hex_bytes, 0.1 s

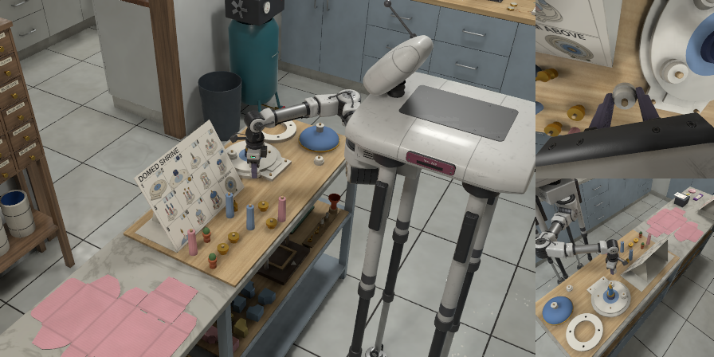R -43 1393 1846, 0 100 -1, 11 1 99, 39. Base. Camera 1477, 0 61 79, 100 0 0

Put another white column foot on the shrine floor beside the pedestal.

7C99427A17F8808847BB2800800800
